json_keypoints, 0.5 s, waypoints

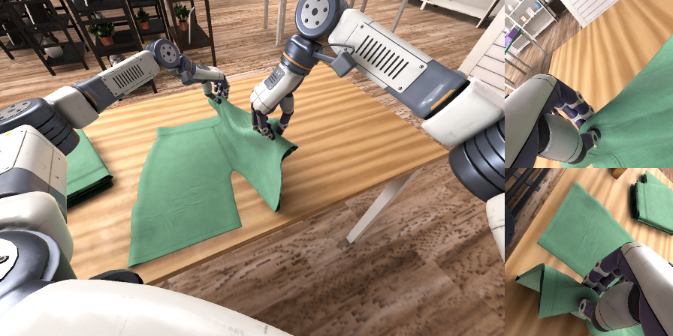R 493 122 217, 12 -14 -98, -62 76 -18, 2, tips 15 41 123, 21 57 125, 4 58 124, -12 54 122, -28 55 109. L 685 371 121, 17 -11 -98, -80 56 -20, 1, tips 16 -42 122, 20 -57 125, 4 -57 124, -13 -54 122, -28 -56 109. Base. Head 22 50. Camera 122 29 544, 60 24 -77, 37 -93 0
{"right": {"points": [478.1, 138.7, 334.8, 499.4, 113.6, 218.8, 485.8, 130.3, 214.8], "thumb": [15.4, 40.6, 122.8], "index": [20.7, 57.3, 124.9], "middle": [4.1, 57.7, 124.5], "ring": [-12.2, 53.6, 122.0], "little": [-27.7, 55.4, 109.1]}, "left": {"points": [665.2, 384.5, 238.8, 676.8, 376.7, 119.2, 693.5, 365.0, 123.4], "thumb": [15.6, -41.6, 122.1], "index": [20.5, -57.2, 124.7], "middle": [4.0, -57.4, 124.4], "ring": [-12.9, -53.8, 122.0], "little": [-28.0, -55.8, 109.1]}, "base": [0.0, 0.0, 0.000], "head": [0.383, 0.872]}

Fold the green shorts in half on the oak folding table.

{"right": {"points": [431.9, 182.8, 344.0, 455.4, 155.5, 229.1, 442.8, 170.5, 224.7], "thumb": [16.3, 47.7, 119.6], "index": [20.4, 51.1, 122.8], "middle": [4.2, 55.4, 123.5], "ring": [-12.1, 53.8, 121.8], "little": [-27.6, 55.3, 109.1]}, "left": {"points": [638.3, 411.2, 244.1, 652.7, 400.1, 125.1, 668.3, 388.5, 129.7], "thumb": [15.9, -47.6, 120.0], "index": [21.0, -52.8, 123.4], "middle": [4.1, -55.7, 123.7], "ring": [-12.8, -54.0, 121.8], "little": [-27.9, -56.6, 109.1]}}
